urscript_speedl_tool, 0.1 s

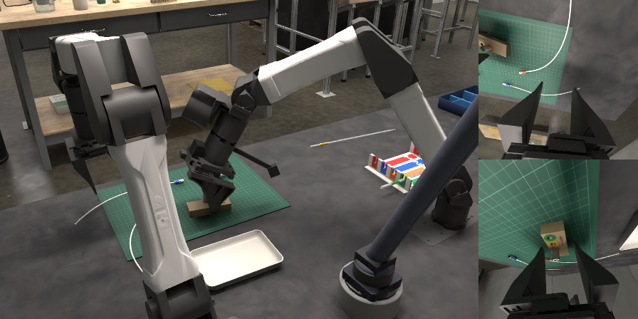R -62 555 782, -47 88 -13, 29 2 -96, 54. L -248 468 713, 5 100 7, -89 8 -44, 54. Camera 581, 0 51 86, 100 1 0

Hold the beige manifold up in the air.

speedl(in_tool([-0.062, -0.008, -0.082, 0.00, -0.11, -0.08]), a=5) # right
rq_move(73) # right
speedl(in_tool([0.019, -0.084, 0.024, 0.40, -0.25, 0.92]), a=5) # left
rq_move(71) # left
